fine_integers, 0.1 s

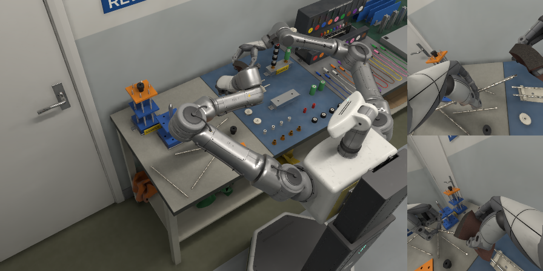R 677 -20 244, -36 64 -68, 87 49 0, 36, tips 13 19 135, 25 73 136, 7 71 136, -11 78 132. L 601 101 213, 14 -24 -96, -86 -50 0, 0, tips 18 -43 122, 20 -59 122, 7 -49 68, -11 -47 60. Base. Camera -315 826 1362, 52 -34 -78, -54 -84 1
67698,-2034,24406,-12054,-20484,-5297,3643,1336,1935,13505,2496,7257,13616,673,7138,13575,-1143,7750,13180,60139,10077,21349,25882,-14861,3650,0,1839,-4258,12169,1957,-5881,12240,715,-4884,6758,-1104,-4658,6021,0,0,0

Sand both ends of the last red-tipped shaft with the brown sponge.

67879,-2151,24498,-11946,-20520,-5205,2144,1469,2819,13469,2460,6944,13520,656,6776,13458,-1178,7573,13139,60215,10146,21307,25875,-14855,3639,0,1940,-6661,10870,2469,-3596,10559,715,-4880,6690,-1103,-4655,6028,1,2,-1
